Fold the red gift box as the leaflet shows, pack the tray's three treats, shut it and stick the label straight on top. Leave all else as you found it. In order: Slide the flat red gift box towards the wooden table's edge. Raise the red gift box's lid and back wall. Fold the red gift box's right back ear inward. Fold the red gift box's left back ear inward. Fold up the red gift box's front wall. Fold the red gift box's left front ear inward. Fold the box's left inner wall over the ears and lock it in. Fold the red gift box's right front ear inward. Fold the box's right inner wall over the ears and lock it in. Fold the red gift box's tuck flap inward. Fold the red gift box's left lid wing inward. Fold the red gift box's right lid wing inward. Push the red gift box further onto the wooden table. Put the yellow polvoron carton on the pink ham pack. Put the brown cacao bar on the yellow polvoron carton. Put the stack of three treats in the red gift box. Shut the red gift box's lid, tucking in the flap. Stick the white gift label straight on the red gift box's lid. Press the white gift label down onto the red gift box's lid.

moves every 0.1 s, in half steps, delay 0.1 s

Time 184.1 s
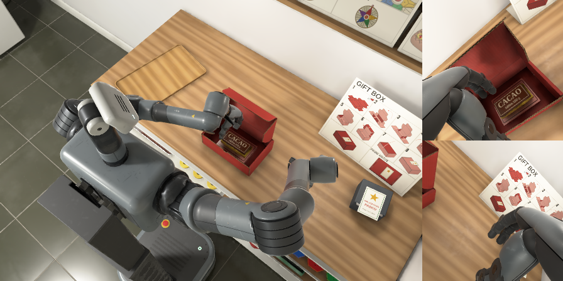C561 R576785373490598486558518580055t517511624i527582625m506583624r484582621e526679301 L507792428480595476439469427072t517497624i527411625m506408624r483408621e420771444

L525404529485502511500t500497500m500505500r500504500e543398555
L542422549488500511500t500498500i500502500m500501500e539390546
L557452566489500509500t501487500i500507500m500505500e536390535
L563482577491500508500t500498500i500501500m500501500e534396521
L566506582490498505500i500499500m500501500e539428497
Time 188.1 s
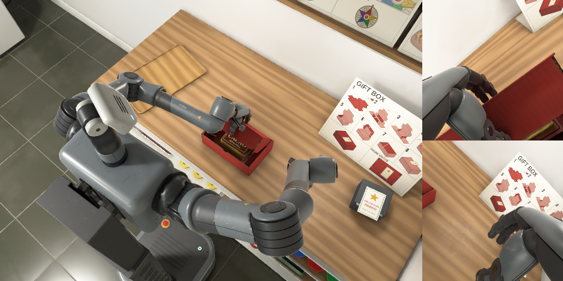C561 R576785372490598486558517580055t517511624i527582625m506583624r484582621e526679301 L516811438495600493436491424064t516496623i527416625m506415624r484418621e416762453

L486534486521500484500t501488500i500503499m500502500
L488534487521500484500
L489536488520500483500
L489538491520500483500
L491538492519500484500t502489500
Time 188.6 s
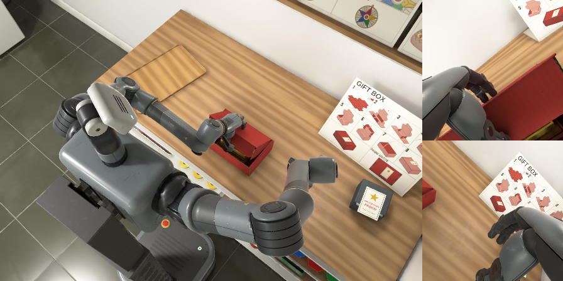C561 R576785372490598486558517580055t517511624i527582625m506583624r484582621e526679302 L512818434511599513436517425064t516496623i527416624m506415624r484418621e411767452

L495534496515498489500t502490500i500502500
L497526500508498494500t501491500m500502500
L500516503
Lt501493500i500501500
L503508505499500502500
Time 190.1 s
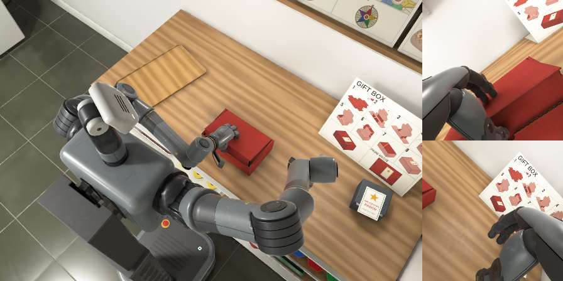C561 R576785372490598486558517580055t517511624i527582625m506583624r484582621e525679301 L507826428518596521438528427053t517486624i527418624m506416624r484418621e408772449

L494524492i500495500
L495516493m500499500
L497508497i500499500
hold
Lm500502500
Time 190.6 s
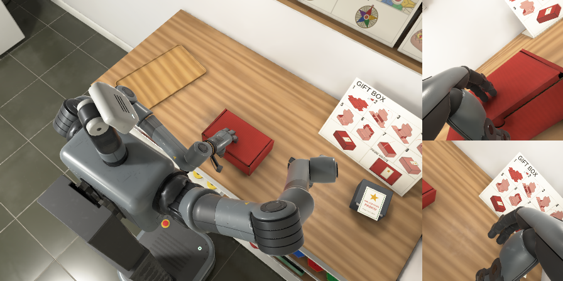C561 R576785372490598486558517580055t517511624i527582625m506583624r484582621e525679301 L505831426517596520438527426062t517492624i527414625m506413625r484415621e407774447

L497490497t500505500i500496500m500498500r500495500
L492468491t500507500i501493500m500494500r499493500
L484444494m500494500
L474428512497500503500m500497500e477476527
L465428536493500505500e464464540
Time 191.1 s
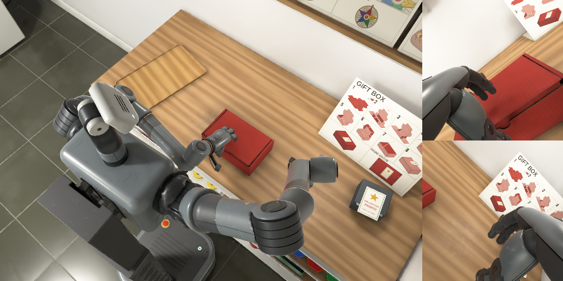C561 R576785372490598486558518580055t517511624i527582625m506583624r484582621e525679301 L503825424517596520438526426073t517498624i528408625m506408625r483408621e405774448

L457442558491500508500e447460541
L452458572489500509500e435456539
L451474579488500511500
L453486583488500511500
L453494583488500511500
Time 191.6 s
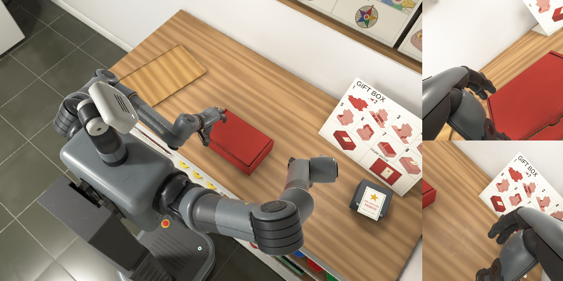C561 R576785373490598486558517580055t517511624i527582625m506583624r484582621e526679301 L491811440510599511436515425075t517499624i528408625m506407625r483408621e390762459

L453498583488500511500e438450518
L453500586488500511500e443446515
L453502586488500511500e450448510
L453504586487498512500
L453502586488498511500
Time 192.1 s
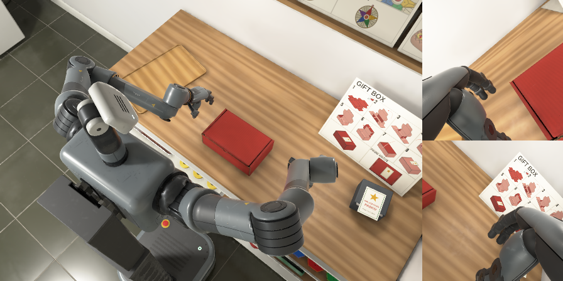C561 R576785372490598486558517580055t517511624i527582625m506583624r484582621e525679301 L478811463499600499435499424075t517499624i528408625m506407625r483408621e373749463

L455502585487500510500
L461502571489500509500
L479500540
hold
L501500498500500500500
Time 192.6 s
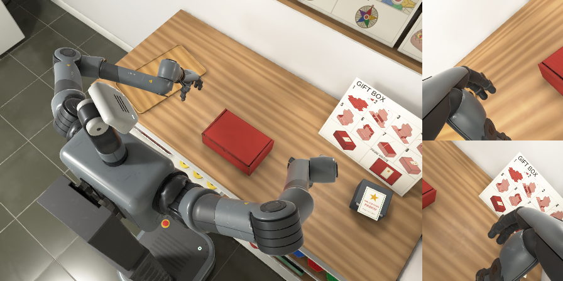C561 R576785373490598486558517580055t517511624i527582625m506583624r484582621e525679301 L467811482491599489436486424075t517499624i528408625m506407625r483408621e366741463

hold
hold
hold
hold
L500502500
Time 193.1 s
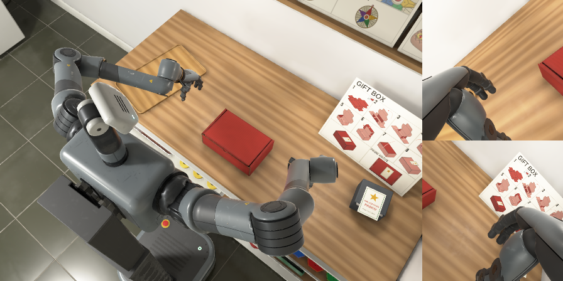C561 R576785372490598486558517580055t517511624i527582625m506583624r484582621e525679301 L467811482491599489436486424075t517499624i528408625m506407625r483408621e366741463

L500502500
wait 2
Ri500501500
Rt500496501i501506501m500503501r500496500
Rt500488500i501511501m500510501r501482492
Rt500481499i502519500m500518501r503462472
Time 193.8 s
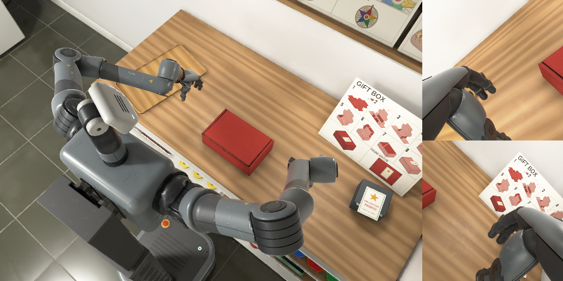C561 R576785372490598486558517580057t517510624i527584625m506583624r484582621e525679301 L467812482491599489436486424075t517499624i528408625m506407625r483408621e366741463

Rt500481498i502517498m500520500r502465455
Ri501511498m500514499r501480458
hold
Rr500500492
Rr500500497
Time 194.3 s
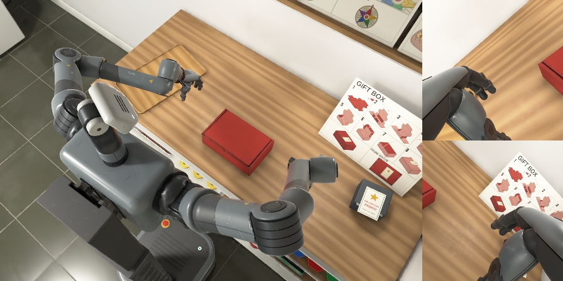C561 R576785372490598486558517580096t517488622i529605624m506606625r487540570e525679301 L467812482491599489436486424075t517499624i528408625m506407625r483408621e366741463

hold
hold
R502502507503498500500
R504504517506494500500
R509508526511492499500
R516514537517490499500
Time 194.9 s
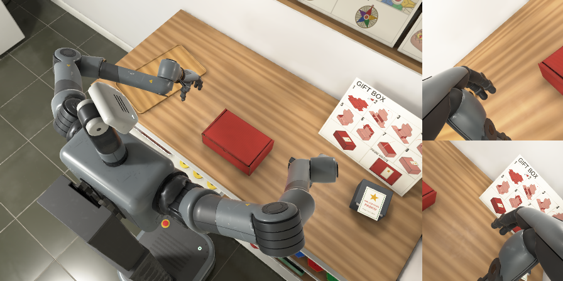C561 R576785374490599488556516581096t517487622i529606623m506607625r487540567e527680301 L467812482491599489436486424075t517499624i528408625m506407625r483408621e366741463

R519516545523488498500e532546490
R524516549528486495500e532554487
R531516550531488492500e531566482
R539516546533490492500e529580478
R548516536537494490500
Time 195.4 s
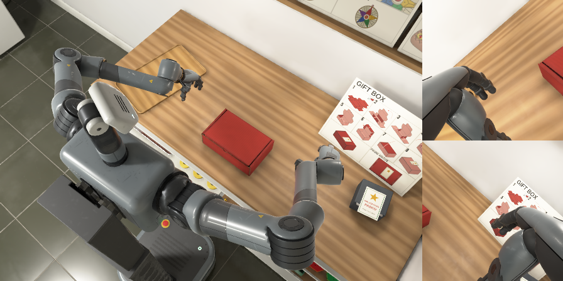C561 R582789388494599509547495588096t517487622i529606623m506607625r487540567e535695297 L467812482491599489436486424075t517499624i528408625m506407625r483408621e366741463

R558516521540500487500
R566518503538506483500e507600467
R574524481535512480500e493608462 Le501502498
R577532455532518480500e484606460
R577538434528522479500e471602463
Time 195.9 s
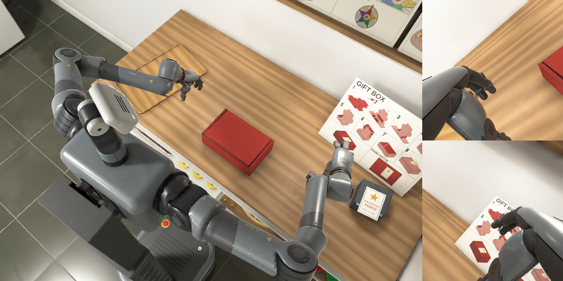C561 R599794393507591542544460580096t517487622i529606623m506607625r487540567e538721289 L467812482491599489436486424075t517499624i528408625m506407625r483408621e366741463

R574546413522526480500e460602464
R564552400517528480500e455590467
R550554391511530481500e449582470
R539554386507530482500e447572473
R526550391504526485500e450560479
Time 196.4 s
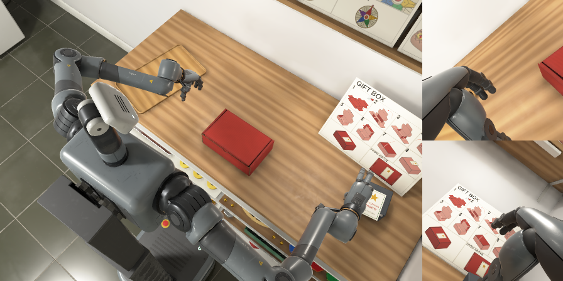C561 R618806369535577553551437558096t517487622i529606623m506607625r487540567e528745279 L467812482491599489436486424075t517499624i528408625m506407625r483408621e366741463

R516546404502522488500
R509538421499520492500
R505526444498514493500
R502516470500508497500
R501504490
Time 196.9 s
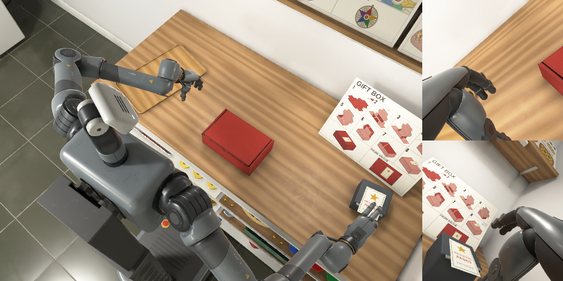C561 R623817345552572545555431547096t517487622i529606623m506607625r487540567e517756275 L467812482491599489436486424075t517499624i528408625m506407625r483408621e366741463

hold
hold
hold
R500500500
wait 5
R499512502504500493500t500507502i500495501m500498500
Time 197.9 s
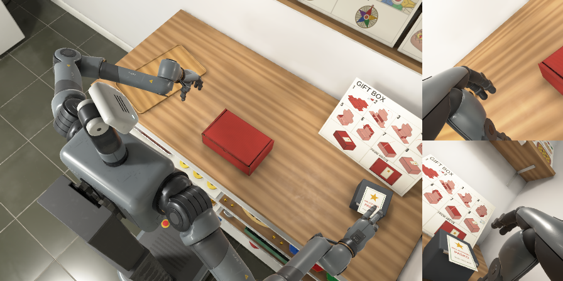C561 R624818344553572545555430546096t517487622i529606623m506607625r487540567e517757275 L467812482491599489436486424075t517499624i528408625m506407625r483408621e366741463

R496524502509500486500t500513502i499488502m500493500
R496528499512500486500t500517501i499485501m500488500
R496528499512500486500i499488500m500488500
R496528502512500486500t500509500i499490500m500488500
R496528505512500486500t500511500i499489500m500488500
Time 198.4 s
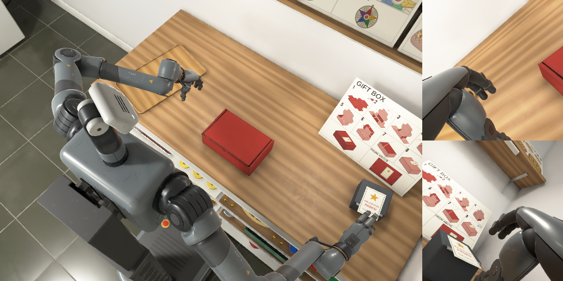C561 R623824344561561551547421539070t517505624i527589625m506594624r487540567e518762279 L467812482491599489436486424075t517499624i528408625m506407625r483408621e366741463

R498530506510500485500t500515500i499489500m500488500
R500532506510500488500t500513500i499489500m500488500
R508530509509500489500t500510500i499488500m500488500
R514526514506500492500t500508500i499494500m500488500
R519522518504500495500t500502500i499494500m500495500
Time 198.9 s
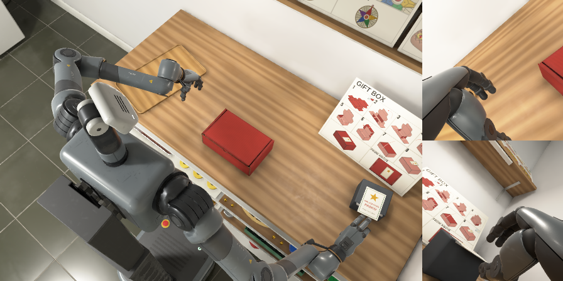C561 R624832347567548556537412532034t517522624i526571625m506574625r487540567e520772290 L467812482491599489436486424075t517499624i528408625m506407625r483408621e366741463

R520518517t500503500m500495500
R514510512t500503499i500496499m500498499
Rt501512497i499493498m500494498r500500497
Rt500501500i500499500m500499500r500500499
R500498497t500506499i500497500m500497500r500500499
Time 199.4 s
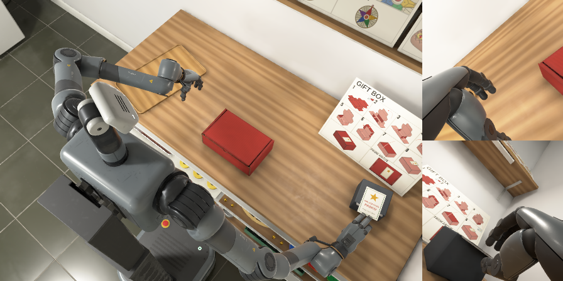C561 R627835350568547557536412530017t517531622i525564624m506566623r487540565e523776301 L467812482491599489436486424075t517499624i528408625m506407625r483408621e366741463

Rt499495501i500503501m500501501r500500502
R502500501
R506500505r500500501
R511500509
R514500512
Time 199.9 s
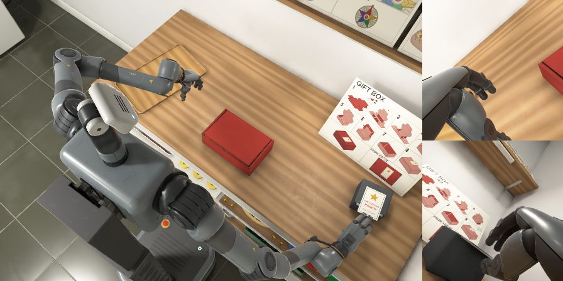C561 R628835350568547557536412531023t516527623i525566625m506567624r487540567e523776301 L467812482491599489436486424075t517499624i528408625m506407625r483408621e366741463

R515500513
R515500513
R514500512
R514500512
R514498512
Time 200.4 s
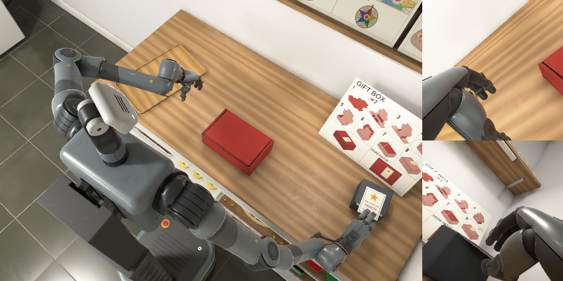C561 R632835354568547557536412531023t516527623i525566625m506567624r487540567e526777309 L467812482491599489436486424075t517499624i528408625m506407625r483408621e366741463

hold
hold
hold
R500500500
hold
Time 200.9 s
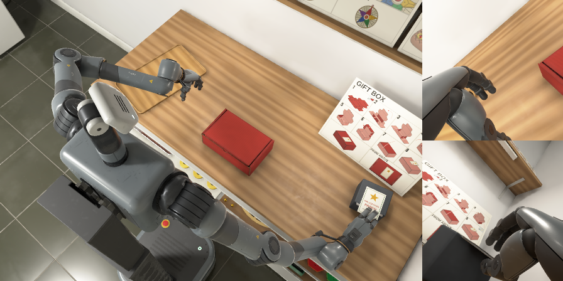C561 R634834355568547557536412531023t516527623i525566625m506567624r487540567e527777312 L467812482491599489436486424075t517499624i528408625m506407625r483408621e366741463

hold
hold
hold
Rt500505500i499495500m500495500 Lt500494500i499506500m500506500r501506500
Lt500489500i499512500m500511500r501511500
Ri499494500m500495500 Lt500488500i499513500m500512500r501512500
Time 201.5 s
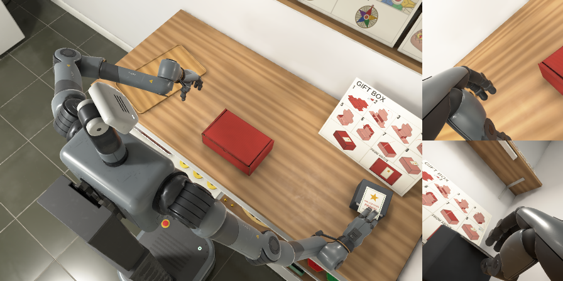C561 R634834355568547557536412530018t516529623i525564625m506564624r487540567e527778313 L467812482491599489436486424068t517496624i527411625m506411625r484411621e366741463

Rt500504500i499494500m500495500 Lt500489500i499512500m500512500r501512500
Ri499494499m500495500 Lt500490500i499512500m500512500r501512500
Rt500503500i499494499m500495500 Lt500491500i499512500m500512500r501512500
Rt500504500i499495500m500495500 Lt500491500i499511500m500512500r501512500
Ri500496500m500495500 Lt500490500i500505500m500506500r500505500
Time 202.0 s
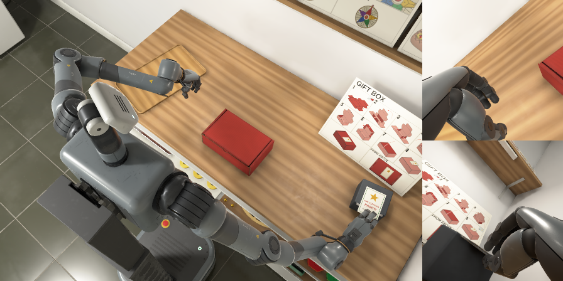C561 R634834355568547557536412531005t517535623i524555624m506557625r487540567e527778313 L467812482491599489436486424032t517479624i525432625m506431625r485431621e366741463

Rt500504500m500495500 Lt500500499i500501500m500501500r500504500
Rt501506498i500497498m500498498 Lt501492498i499506499m500504499
Rt503519493i499491496m500493495r500500497 Lt500499500i500502500m500502500
Rt504529486i499485493m500488492 Lt500497501
Rt504530484i499483492m500485491r500500497 Lt499500500i500501500m500501500
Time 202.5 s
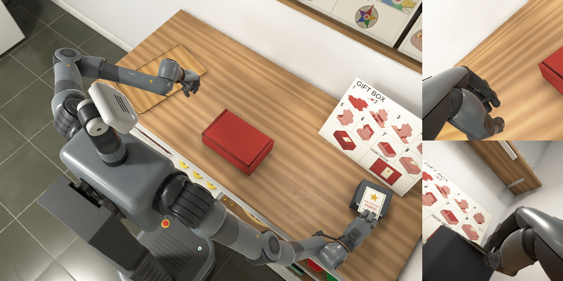C561 R634834355568547557535412530000t517539623i524553624m506554624r487540565e528777313 L467812482491599489436486424017t517471623i525438624m506437625r486437621e366741463

Rt504529485m500484491r500500497 Lt501487497i499507498m500504499
Ri499483492r500500497 Lt500499500i500499500m500499500
Rt505528486r500500497 Lm500499500
Rr500500497
hold
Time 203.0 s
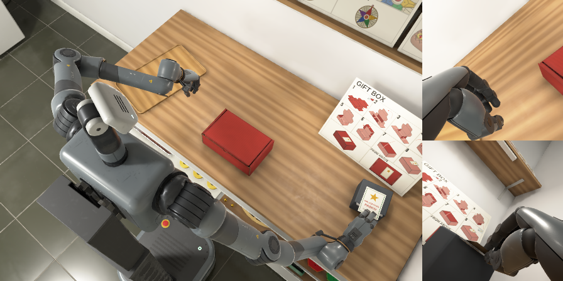C561 R634834355568546557535411530000t516540622i524552624m506554624r487540560e528777313 L467812482491599489436486424015t517469623i525438624m506437624r486437621e366741463

Rr500501498
hold
R497504497
R492496494r500501499
R489490491
R485484487
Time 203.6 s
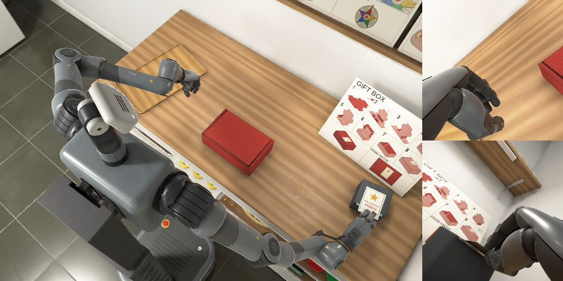C561 R634833355568546557535411530000t516541622i524552624m506554624r487541558e527777310 L467812482491599489436486424016t517470623i525437625m506437624r486437621e366741463

R480470483504500495500t505527486r500501499
R480448483514500483500
R470438495521500476500
R447442513518502476500e468498452
R426452526512502479500
